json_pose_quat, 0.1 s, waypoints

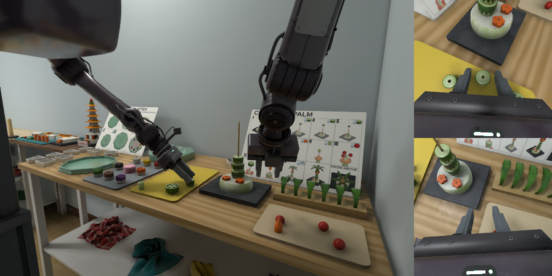R 330 -401 902, 56 13 -82, 23 -97 0, 36. L 412 -124 823, 19 -68 -71, -96 -27 0, 46. Base. Camera -249 -471 1095, 91 38 -18, 39 -92 0
{"right": {"position": [0.330, -0.401, 0.902], "rotation": [0.036, -0.947, -0.109, -0.299], "gripper": 0.036}, "left": {"position": [0.412, -0.124, 0.823], "rotation": [0.230, 0.736, -0.559, 0.304], "gripper": 0.046}, "base": [0.000, 0.000, 0.000]}

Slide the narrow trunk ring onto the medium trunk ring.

{"right": {"rotation": [0.037, -0.947, -0.110, -0.300]}, "left": {"position": [0.412, -0.123, 0.812], "rotation": [0.230, 0.737, -0.555, 0.308]}}
